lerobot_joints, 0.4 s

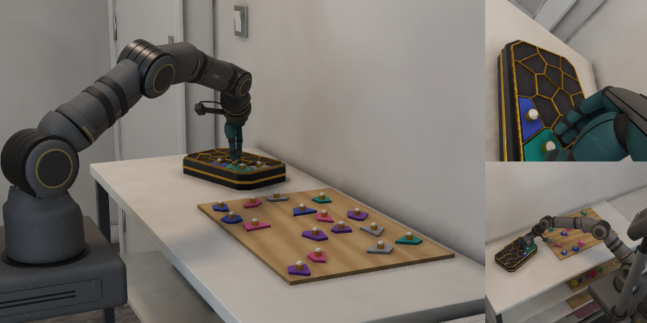R joints -17 52 25 59 1 40 -35, 553 367 72, 0 0 -100, 47 88 0, 19, tips 12 23 105, 18 54 106, 4 54 106. Torso joints 465. Base. Camera -122 -1334 513, 37 90 -24, 92 -38 -1
{"j1.pos": -17.1, "j2.pos": 52.3, "j3.pos": 25.3, "j4.pos": 59.1, "j5.pos": 0.5, "j6.pos": 39.5, "j7.pos": -34.9, "grip.pos": 23, "thumb_x.pos": 12.1, "thumb_y.pos": 22.8, "thumb_z.pos": 104.9, "index_x.pos": 17.9, "index_y.pos": 54.2, "index_z.pos": 105.7, "middle_x.pos": 3.5, "middle_y.pos": 54.4, "middle_z.pos": 105.8, "t1.pos": 465.0, "forward.pos": 0.0, "left.pos": 0.0, "turn_left.pos": 0.0}

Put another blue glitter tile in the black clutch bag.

{"j1.pos": -0.3, "j2.pos": 48.0, "j3.pos": 39.0, "j4.pos": 69.1, "j5.pos": 4.9, "j6.pos": 50.0, "j7.pos": -63.1, "grip.pos": 22, "thumb_x.pos": 12.1, "thumb_y.pos": 24.6, "thumb_z.pos": 104.9, "index_x.pos": 17.8, "index_y.pos": 54.9, "index_z.pos": 105.7, "middle_x.pos": 3.6, "middle_y.pos": 55.0, "middle_z.pos": 105.9, "t1.pos": 465.0, "forward.pos": 0.0, "left.pos": 0.1, "turn_left.pos": 0.0}
